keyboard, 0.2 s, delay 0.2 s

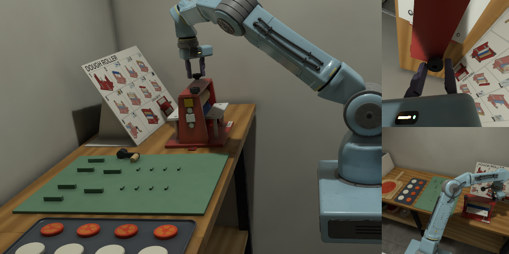R -29 284 1556, 0 100 0, -92 0 -39, 36. Base. Camera 469, -3 29 96, 99 11 0

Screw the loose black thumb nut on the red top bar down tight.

> d6 s3 q25
